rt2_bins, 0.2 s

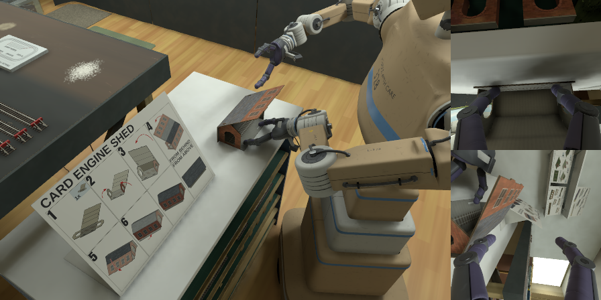R 418 -207 196, 55 83 -11, 6 9 99, 104, tips 0 -61 146, 0 60 147. L 418 -106 14, 74 -38 -56, 47 88 2, 89, tips 0 52 146, 0 -53 146. Base. Camera 460 736 807, 5 -69 -72, -100 -6 0

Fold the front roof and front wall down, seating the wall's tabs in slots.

0 119 117 127 128 128 128 72 128 130 128 128 124 129 128 128 128 128 128 128 106 128 128 128 128 128 128 128 128 128
